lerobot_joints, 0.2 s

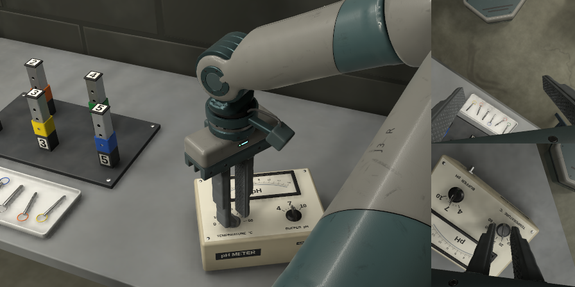R joints -37 124 19 113 108 -60 20, 510 -449 91, 0 0 -100, -24 97 0, 24. L joints 109 12 -69 90 -69 113 -94, 522 -9 368, 0 0 -100, 0 100 0, 128. Torso joints 639. Camera -50 -209 726, 72 -28 -63, -38 -92 -3
{"right_j1.pos": -37.2, "right_j2.pos": 123.6, "right_j3.pos": 19.1, "right_j4.pos": 112.9, "right_j5.pos": 107.8, "right_j6.pos": -59.9, "right_j7.pos": 20.5, "right_grip.pos": 19, "left_j1.pos": 109.3, "left_j2.pos": 11.6, "left_j3.pos": -69.2, "left_j4.pos": 90.3, "left_j5.pos": -69.4, "left_j6.pos": 113.3, "left_j7.pos": -93.5, "left_grip.pos": 100, "t1.pos": 638.7}

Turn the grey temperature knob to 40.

{"right_j1.pos": -37.3, "right_j2.pos": 123.6, "right_j3.pos": 19.1, "right_j4.pos": 112.7, "right_j5.pos": 107.9, "right_j6.pos": -60.0, "right_j7.pos": 20.3, "right_grip.pos": 0, "left_j1.pos": 109.3, "left_j2.pos": 11.5, "left_j3.pos": -69.3, "left_j4.pos": 90.2, "left_j5.pos": -69.4, "left_j6.pos": 113.3, "left_j7.pos": -93.6, "left_grip.pos": 100, "t1.pos": 638.7}
